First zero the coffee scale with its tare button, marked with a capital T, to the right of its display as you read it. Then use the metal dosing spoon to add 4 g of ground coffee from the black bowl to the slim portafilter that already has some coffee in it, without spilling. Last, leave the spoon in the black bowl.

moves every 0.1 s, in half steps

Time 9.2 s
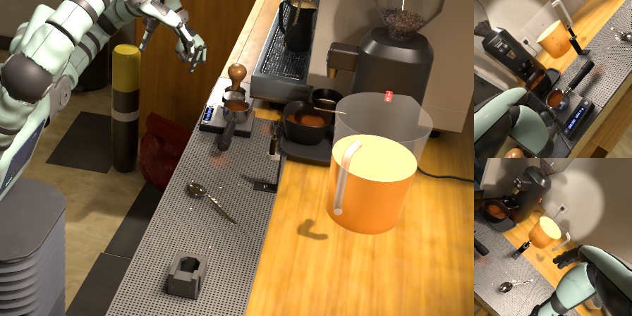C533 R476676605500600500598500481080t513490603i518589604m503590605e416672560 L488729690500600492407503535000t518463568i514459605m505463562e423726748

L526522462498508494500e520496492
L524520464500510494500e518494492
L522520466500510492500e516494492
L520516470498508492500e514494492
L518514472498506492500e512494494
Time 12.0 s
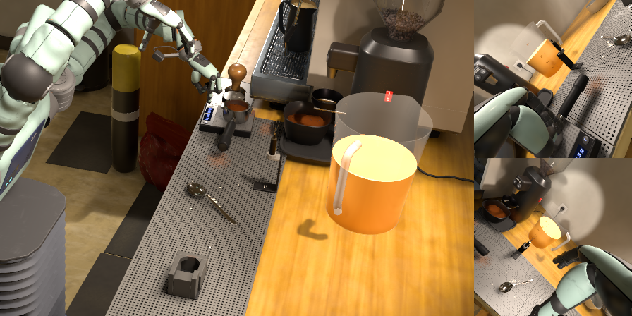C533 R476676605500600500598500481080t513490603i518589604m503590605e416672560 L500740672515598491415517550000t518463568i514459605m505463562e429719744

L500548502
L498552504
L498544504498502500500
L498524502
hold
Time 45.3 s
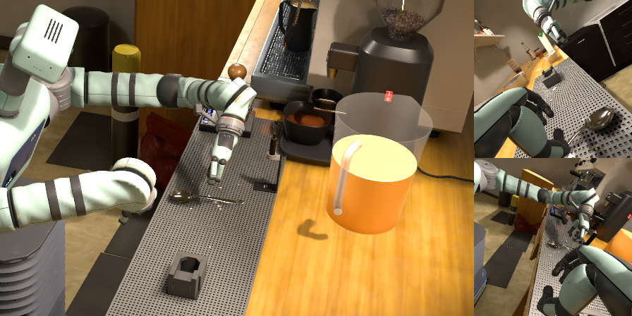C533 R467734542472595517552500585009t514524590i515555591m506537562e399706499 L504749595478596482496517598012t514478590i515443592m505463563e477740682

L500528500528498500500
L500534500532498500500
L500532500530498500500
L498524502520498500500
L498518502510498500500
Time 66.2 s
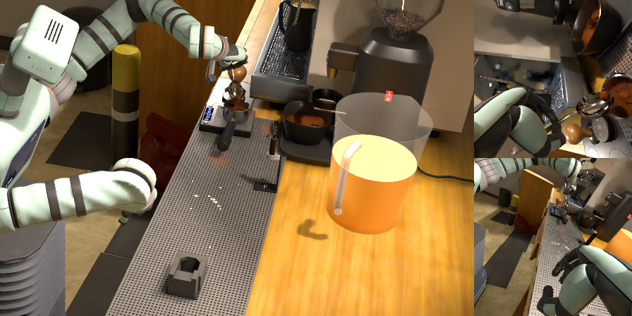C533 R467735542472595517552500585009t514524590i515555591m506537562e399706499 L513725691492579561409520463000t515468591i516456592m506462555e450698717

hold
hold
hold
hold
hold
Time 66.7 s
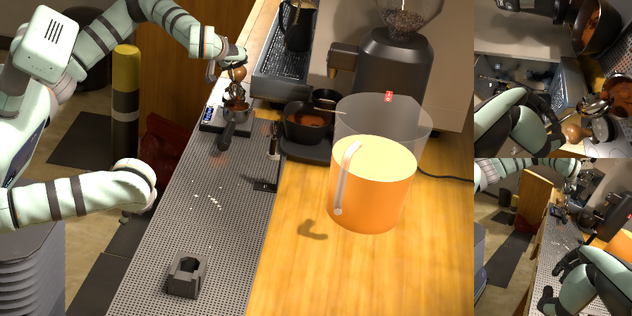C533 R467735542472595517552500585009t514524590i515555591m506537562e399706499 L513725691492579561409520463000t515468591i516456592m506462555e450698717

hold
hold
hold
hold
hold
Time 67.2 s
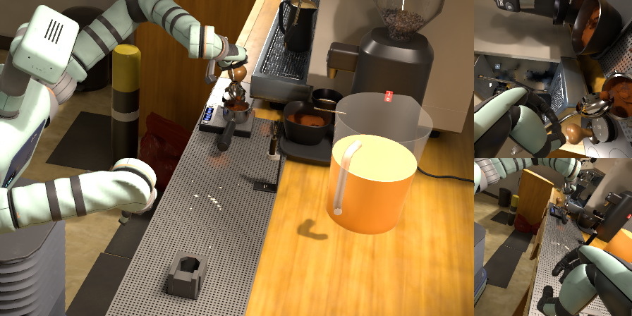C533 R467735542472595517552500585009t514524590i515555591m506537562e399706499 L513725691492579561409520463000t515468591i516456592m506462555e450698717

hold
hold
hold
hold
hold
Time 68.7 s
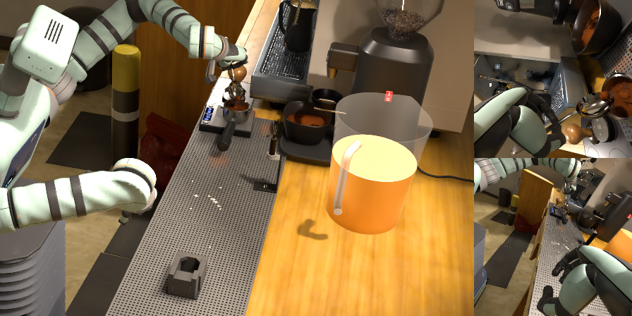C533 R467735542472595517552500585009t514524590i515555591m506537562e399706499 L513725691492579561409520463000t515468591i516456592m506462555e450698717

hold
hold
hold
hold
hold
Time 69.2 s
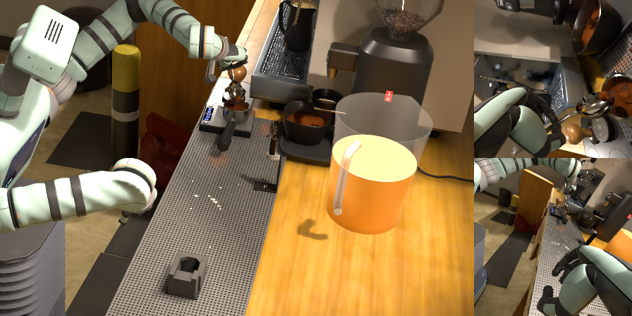C533 R467735542472595517552500585009t514524590i515555591m506537562e399706499 L513725691492579561409520463000t515468591i516456592m506462555e450698717

hold
hold
hold
hold
hold
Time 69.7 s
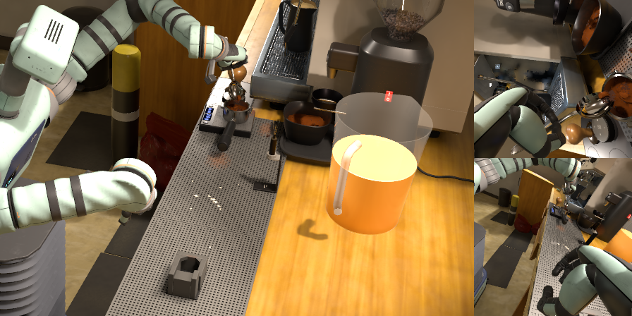C533 R467735542472595517552500585009t514524590i515555591m506537562e399706499 L513725691492579561409520463000t515468591i516456592m506462555e450698717

hold
hold
hold
hold
hold
hold
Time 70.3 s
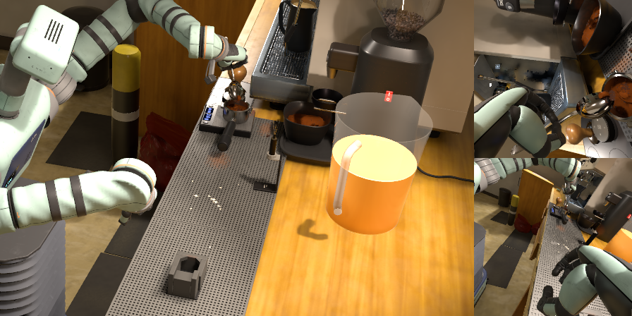C533 R467735542472595517552500585009t514524590i515555591m506537562e399706499 L513725691492579561409520463000t515468591i516456592m506462555e450698717

hold
L526496500492498496500
L556496496484496490500
L574496494478496488500
L584496492478496488500
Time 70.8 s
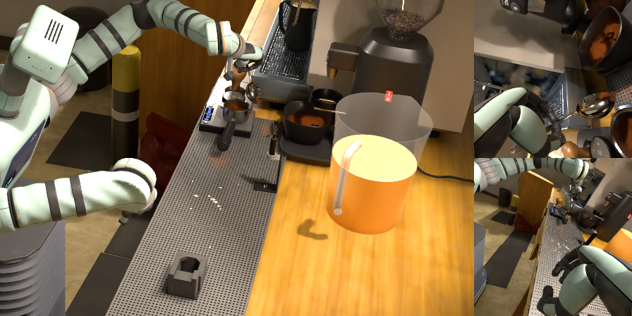C533 R467735542472595517552500585009t514524590i515555591m506537562e399706499 L526725689495586551412520458000t515468591i516456592m506462555e455701713

L584498498482498488500
L582502504488500488500
L580504510494502492500
L580506514498504494500
L578508514502504494500
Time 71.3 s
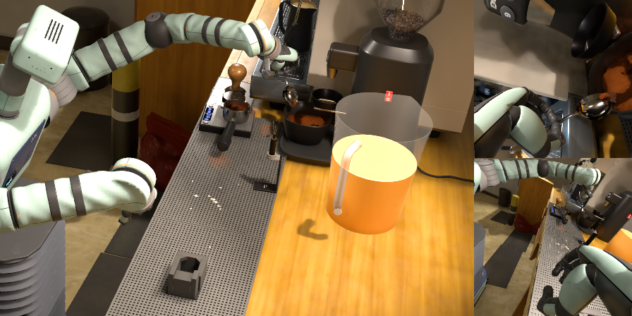C533 R467735542472595517552500585009t514524590i515555591m506537562e399706499 L549726691500590544413522456000t515468591i516456592m506462555e465707701

L570514512504502496500
L548530502510502500500
L524544492516502502500
L510542490516502504500
L504534492510502502500
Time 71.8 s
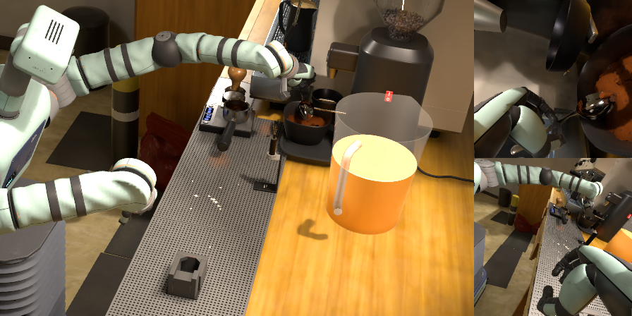C533 R467735542472595517552500585009t514524590i515555591m506537562e399706499 L559736689498585553412524459000t515468591i516456592m506462555e471715690

L502530494506500500500
L502528494500498502500
L504522492490496500500
L504514492480496498500
L500504498472496494500
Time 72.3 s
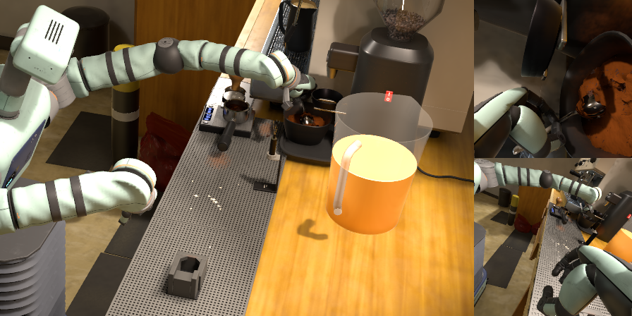C533 R467735541472595517552500585009t514524590i515555591m506537562e399706499 L560742687498589545413521455000t515468591i516456592m506462555e473718687

L496498504470498488500
L494490510468500484500
L492482514468502482500e482486556
L492472516468502484500e478482552
L488466518470500486500
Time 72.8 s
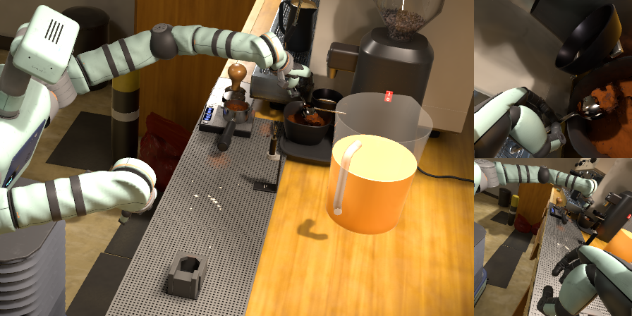C533 R467734542472595517552500585009t514524590i515555591m506537562e399706499 L559738688512598518416520449000t515468591i516456592m506462555e468715701

L474470514476500490500
L458480512484500496500
L444488510490498500500
L434492508
L430494508496500502500
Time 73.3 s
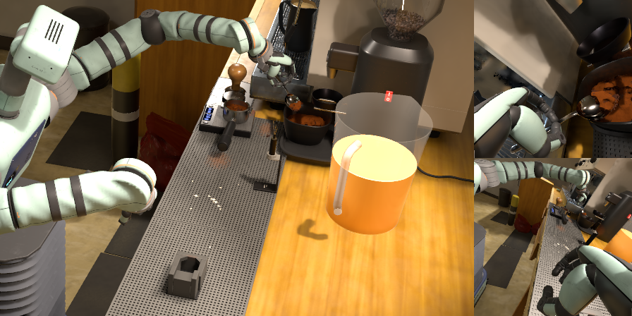C533 R467735542472594517552500585009t514524590i515555591m506537562e399706499 L545734690516598507417517447000t515468591i516456592m506462555e460712716

L430494508
L432496508498500504500
L432498512500498506500
L434498516504498506500
L434500518508500506500
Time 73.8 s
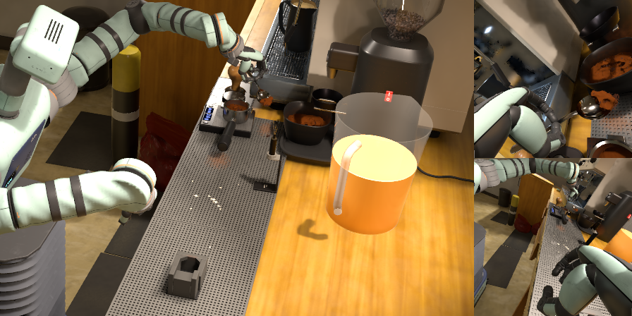C533 R467735542472594517552500585009t514524590i515555591m506537562e399706499 L527734692514599508417516447000t515468591i516456592m506462555e449711727

L434500518508500506500
L436500520508500506500
L440502518510500506500
L450502516508500506500
L472500510
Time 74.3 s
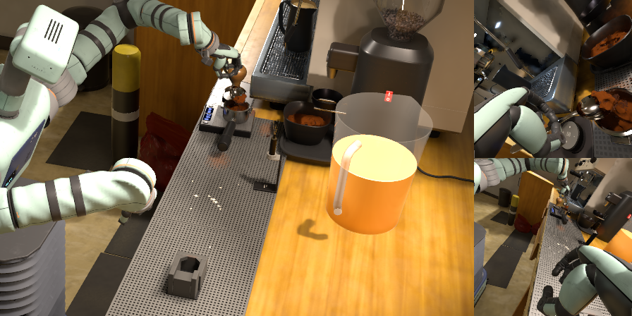C533 R467734542472595517552500585009t514524590i515555591m506537562e399706499 L511735696511598515416517448000t515468591i516456592m506462555e441712735

L490498506
hold
hold
hold
hold
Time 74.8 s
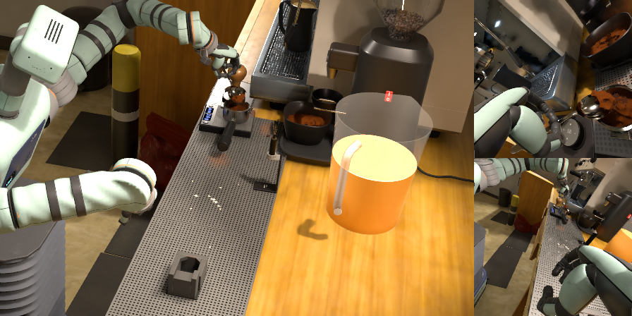C533 R467735542472595517552500585009t514524590i515555591m506537562e399706499 L511735697510598515416516448000t515468591i516456592m506462555e440712735

hold
hold
hold
hold
hold
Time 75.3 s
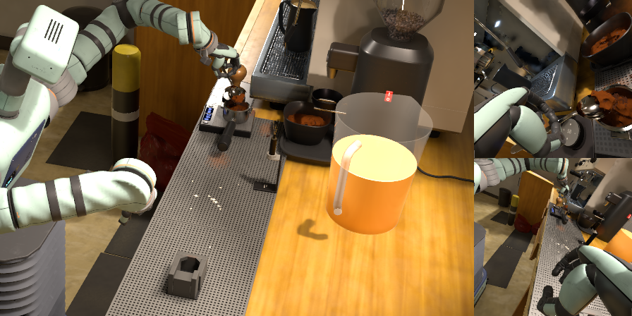C533 R467735542472595517552500585009t514524590i515555591m506537562e399706499 L511735697509598515416516448000t515468591i516456592m506462555e440712735

hold
L500496500506500504500
L500492498514500506500
L500490496516500506500
L498490496514500506500
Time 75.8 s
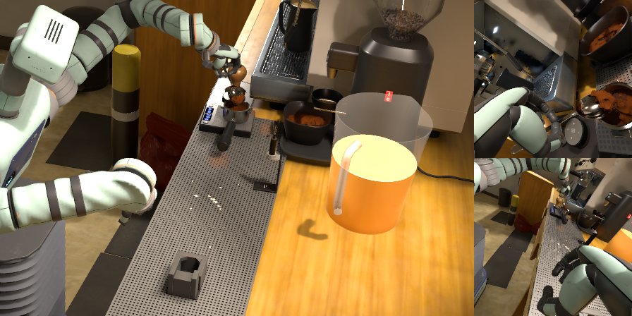C533 R467735542472595517552500585009t514524590i515555591m506537562e399706499 L511733696505597524415517450000t515468591i516456592m506462555e443710732

L498490496514500506500e514478476
L500490496516500508500e516478474
L500488496516500508500t501496498m500500499
L500492496514500506500
L500494498
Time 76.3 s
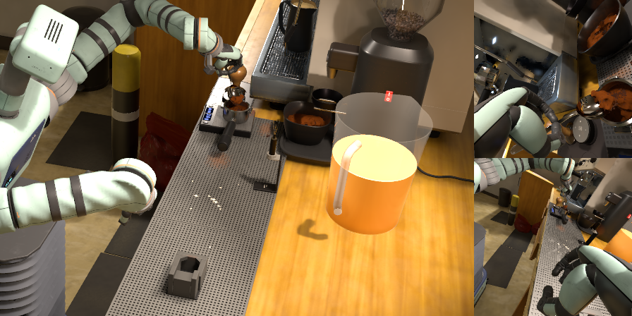C533 R467735542472595517552500585009t514524590i515555591m506537562e399706499 L511731694499593537414518452000t515468591i516456592m506462554e447706727

hold
hold
hold
hold
L498496500504500502500
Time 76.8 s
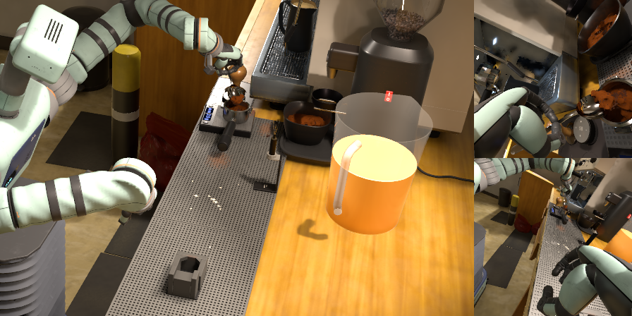C533 R467735542472595517552500585009t514524590i515555591m506537562e399706499 L511731694499593538414518452000t515468591i516456592m506462554e447706727

L500492498508500504500
L500492498510500504500
L500492498510500504500
L500492498510500504500
L500494498510500504500
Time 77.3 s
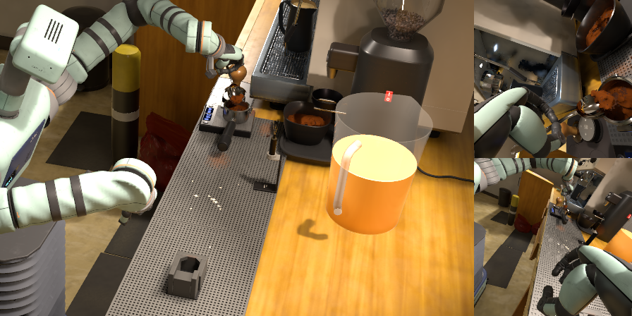C533 R467735542472595517552500585009t514524590i515555591m506537562e399706499 L511729693495589545414519453000t515468591i516456592m506462554e449704723

L500492498510500504500
L500492498510500504500
hold
hold
hold
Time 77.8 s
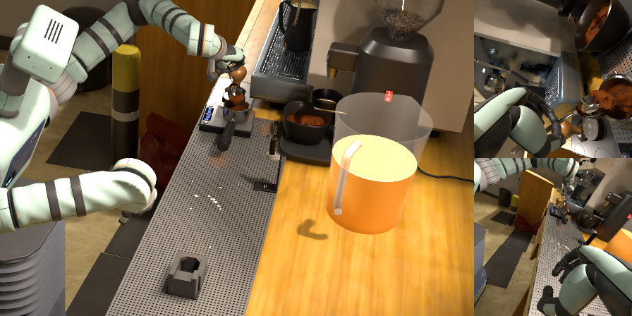C533 R467735542472595517552500585009t514524590i515555591m506537562e399706499 L512728693493586551413520455000t515468591i516456592m506462554e450702721

hold
L500498502500500500500
L500496500504500502500
L500494498508500504500
L502492498510500504500
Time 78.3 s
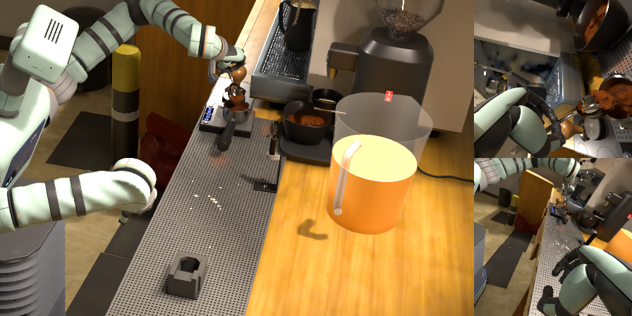C533 R467735542472595517552500585009t514524590i515555591m506537562e399706499 L512728692491583555413520455000t515468591i516456592m506462554e451701719

L502492498510500504500e502482480
L500492498508500504500e502482478
L500492498508500504500e504488482
Le504492486
hold
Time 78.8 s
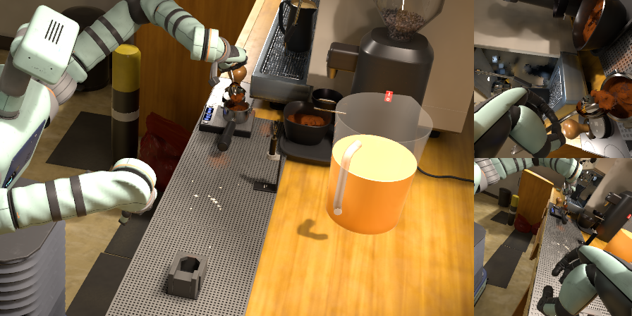C533 R467734542472595517552500585009t514524590i515555591m506537562e399706499 L513726691488579560412520457000t515468591i516456592m506462554e451698715

hold
hold
L500498500504500502500
L500496498508502504500
L500496498508502504500e502484480
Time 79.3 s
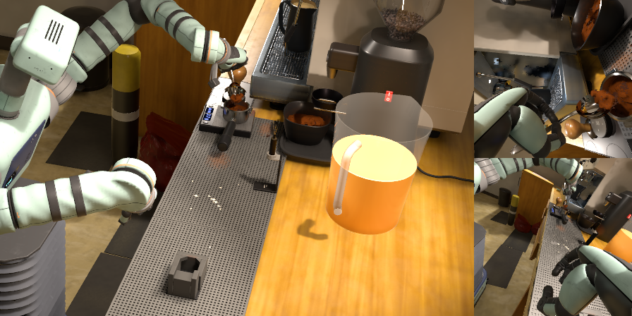C533 R467735542472595517552500585009t514524590i515555591m506537562e399706499 L513726691487577563411520458000t515468591i516456592m506462554e452698714

L500496498508500504500
L500494498508500502500
L502496498508500502500
L500496500504500502500
hold
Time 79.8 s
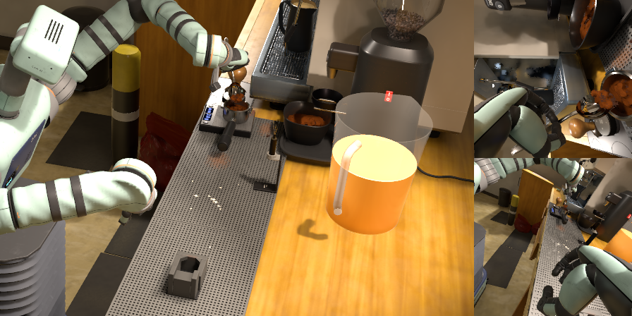C533 R467735542472595517552500585009t514524590i515555591m506537562e399706499 L513725690485572567411520459000t515468591i516456592m506462554e452695711

hold
hold
hold
hold
hold
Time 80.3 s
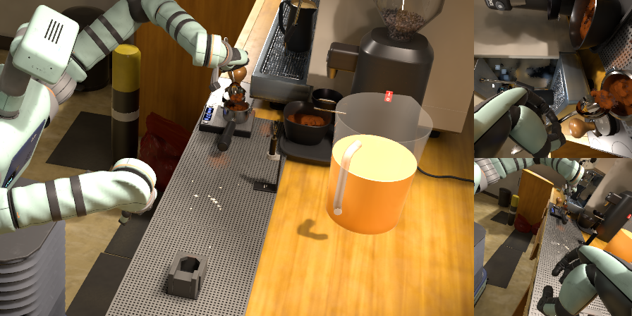C533 R467735542472595517552500585009t514524590i515555591m506537562e399706499 L513725690485572567411520459000t515468591i516456592m506462554e452695711

hold
hold
L500498502504500502500
L502496500506500504500
L502494498508500504500
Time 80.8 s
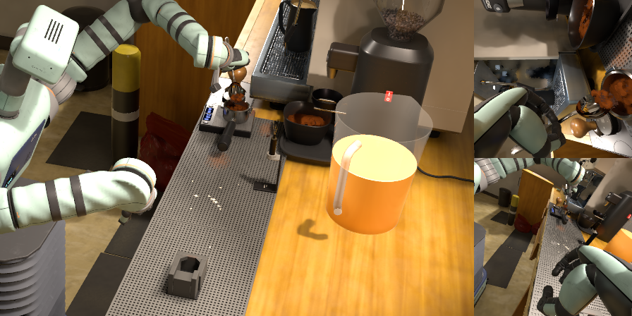C533 R467735542472595517552500585009t514524590i515555591m506537562e399706499 L513725690484570570410519460000t515468591i516456592m506462554e453695709

L500496498508498502500
hold
hold
hold
hold
hold
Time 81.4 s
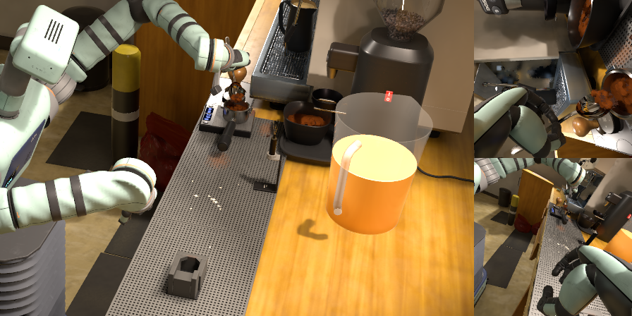C533 R467734542472595517552500585009t514524590i515555591m506537562e399706499 L513725689483568572411520460000t515468591i516456592m506462554e453694708

L500496500502502502500
L500496498506502504500
L500496498508500504500e500486476
L502494498506500502500
L500494496506500502500
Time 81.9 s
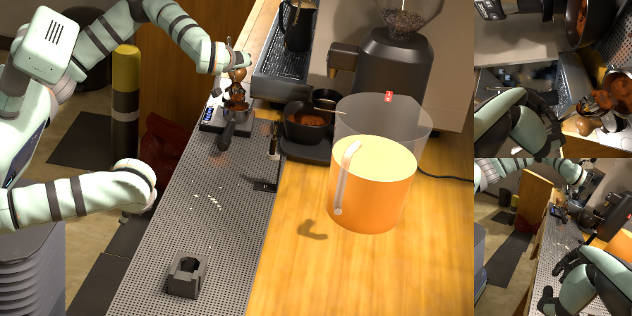C533 R467735542472595517552500585009t514524590i515555591m506537562e399706499 L514724688481563575410519461000t515468591i516456592m506462554e454693705

L500496498506500504500
hold
L498498502
hold
hold
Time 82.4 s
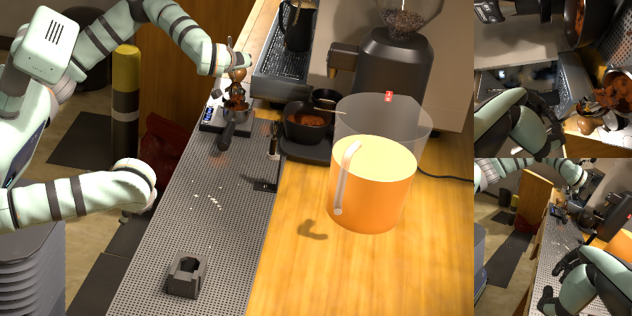C533 R467734542472595517552500585009t514524590i515555591m506537562e399706499 L514723688480561577409519462000t515468591i516456592m506462554e454692703

hold
hold
hold
hold
hold
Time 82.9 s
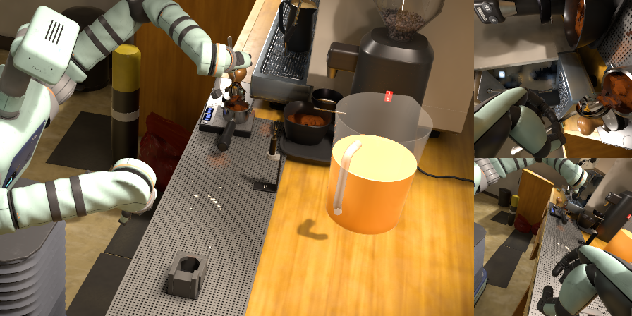C533 R467735542472595517552500585009t514524590i515555591m506537562e399706499 L514723688480561577409519462000t515468591i516456592m506462554e454692703

hold
hold
hold
L496500512488500492500
L492504522474500486500
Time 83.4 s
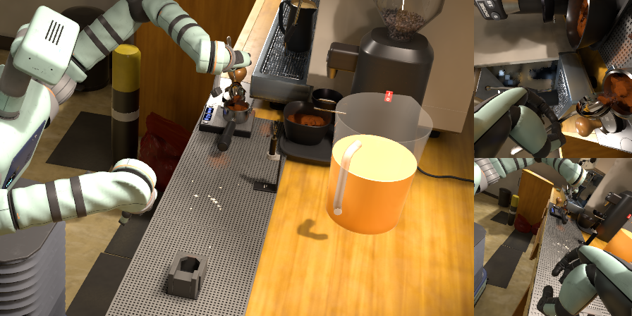C533 R467735541472594517552500585009t514524590i515555591m506537562e399706499 L514724689483567573410520461000t515468591i516456592m506462554e453693705

L490506526468500486500
L490508524468500486500
L492510520468500484500
L492510520468498484500
L492510520468498486500
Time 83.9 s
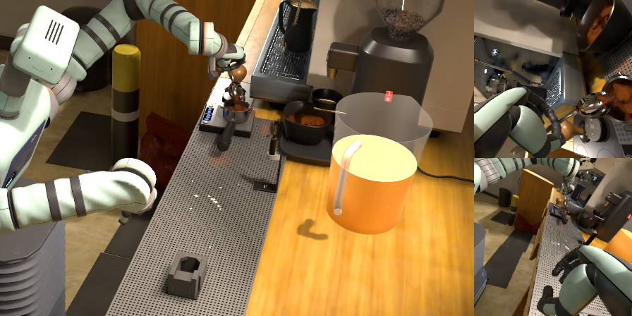C533 R467735542472594517552500585009t514524590i515555591m506537562e399706499 L512728694494587549413520454000t515468591i516456592m506462554e448698719

L494510518468500486500
L494510516468500486500
L494510514472500488500
L496506510484500492500
L498500504494500498500
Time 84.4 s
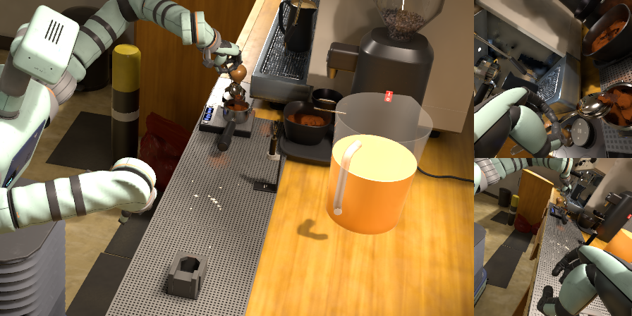C533 R467734542472595517552500585009t514524590i515555591m506537562e399706499 L511731696504596529415518450000t515468591i516456592m506462554e442704729

hold
L500498502
hold
hold
hold
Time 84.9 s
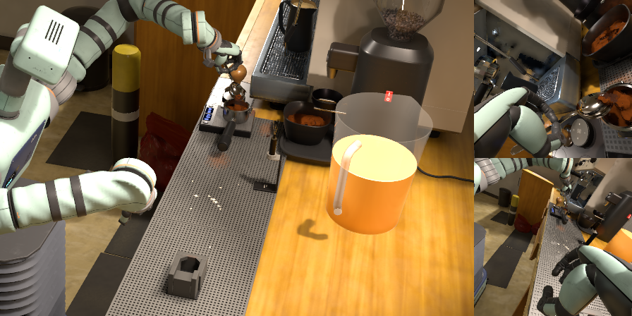C533 R467734542472595517552500585009t514524590i515555591m506537562e399706499 L511731696503596528415518450000t515468591i516456592m506462554e442704729

L526494494500500498500
L556490486
L570490482500502498500
L574488482500502496500
L576488484
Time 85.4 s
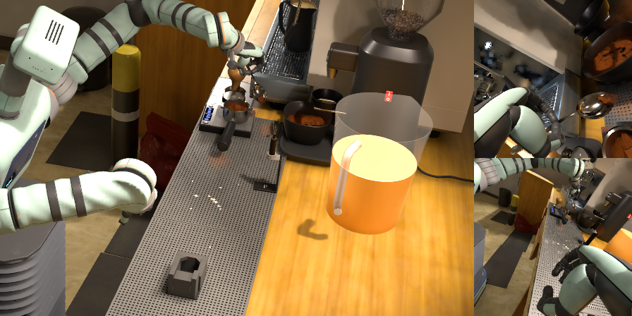C533 R467735542472595517552500585009t514524590i515555591m506537562e399706499 L528728691504596528415518450000t515468591i516456592m506462554e450703720

L578492488502502496500
L578496492504502496500
L578500494504502496500
L578502496506502498500
L576506496506502498500
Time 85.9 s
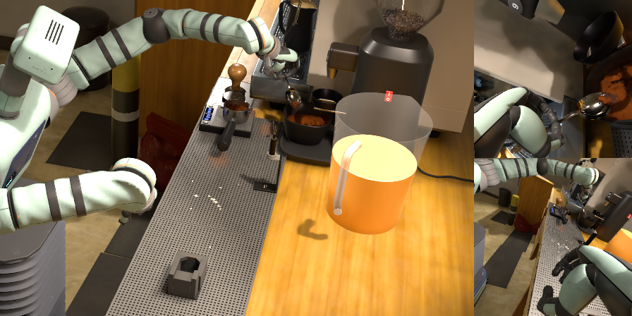C533 R467735542472595517552500585009t514524590i515555591m506537562e399706499 L548728689504595531415520452000t515468591i516456592m506462554e463706704

L556518490506502498500
L532528484506502500500
L518534482504500500500
L510534482502498500500
L506530486498500500500e510508480
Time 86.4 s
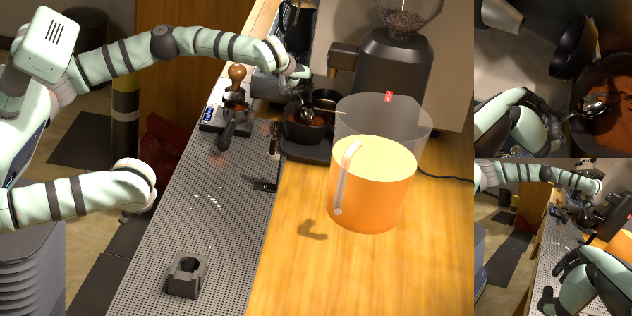C533 R467735542472595517552500585009t514524590i515555591m506537562e399706499 L558737685503594535415521452000t515468591i516456592m506462554e470712692

L504522490496500498500e504504490
L502520494496500498500e504506494
L502520496494500498500
L502520494492500498500
L502520494
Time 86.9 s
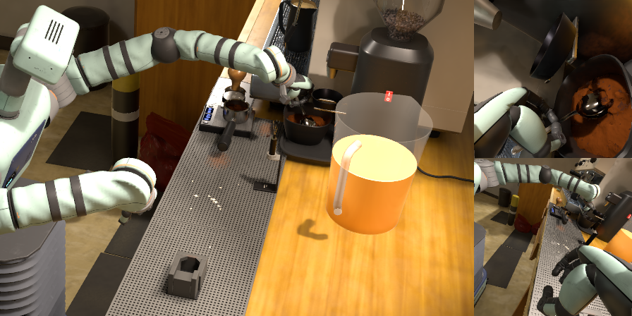C533 R467734542472595517552500585009t514524590i515555591m506537562e399706499 L559743682504595531415520451000t515468591i516456592m506462554e470713692

L500510498496498500500
hold
L498498502
hold
hold
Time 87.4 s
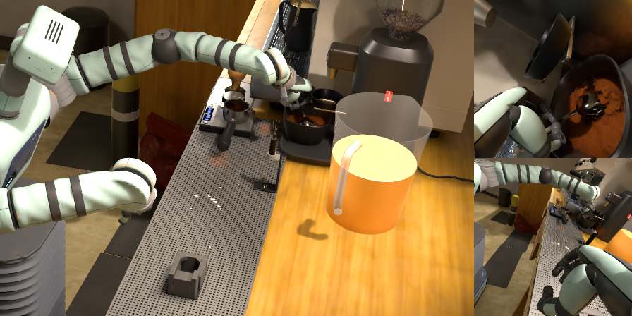C533 R467734542472595517552500585009t514524590i515555591m506537562e399706499 L559744681504596529415519450000t515468591i516456592m506462554e471714692

hold
hold
hold
hold
hold
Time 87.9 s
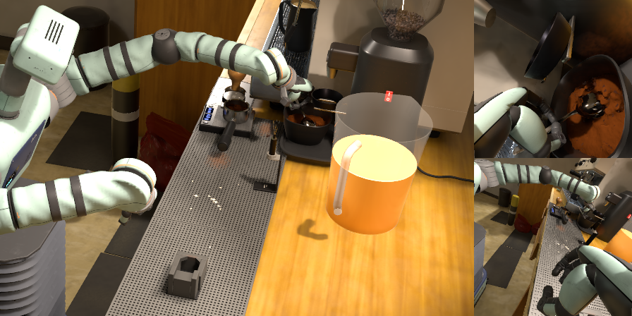C533 R467735542472595517552500585009t514524590i515555591m506537562e399706499 L559744681504596529415519450000t515468591i516456592m506462554e471714692

hold
hold
hold
hold
hold
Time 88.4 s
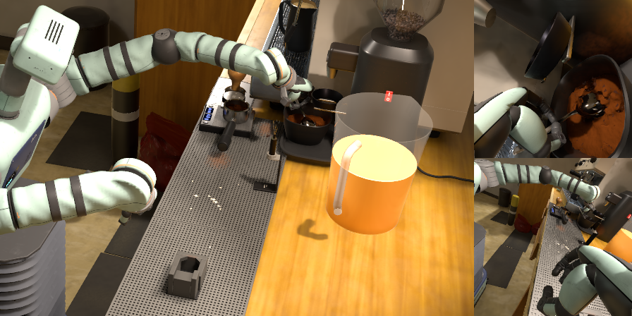C533 R467735542472595517552500585009t514524590i515555591m506537562e399706499 L559744681504596529415519450000t515468591i516456592m506462554e471714692

hold
hold
hold
hold
hold
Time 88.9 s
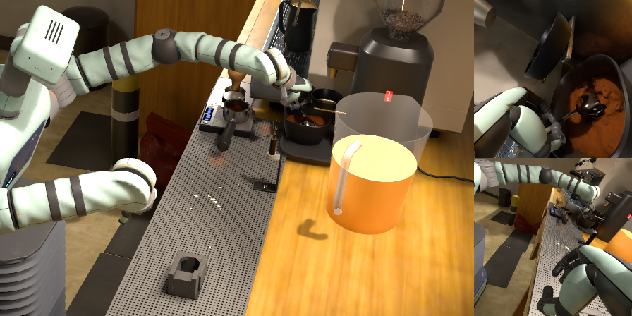C533 R467735542472595517552500585009t514524590i515555591m506537562e399706499 L559744681504596529415519450000t515468591i516456592m506462554e471714692

hold
hold
hold
hold
hold
